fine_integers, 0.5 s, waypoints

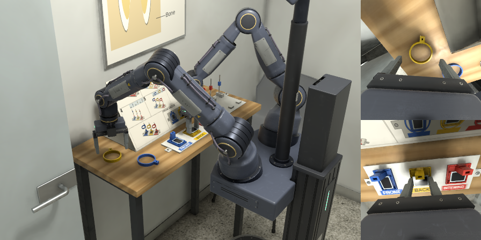R 387 -1 892, 0 0 -100, -2 -100 0, 40. L 521 339 911, 0 -1 -100, -55 -83 0, 100. Base. Camera -602 1306 1868, 55 -68 -50, -78 -63 0
38747,-111,89197,31399,-247,-10,3973,52110,33868,91105,30026,-9077,41,10022,0,0,0

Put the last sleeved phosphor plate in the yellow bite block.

38831,-120,88565,31400,-252,-7,5073,52116,33865,91101,30032,-9080,38,10022,19,-14,-1
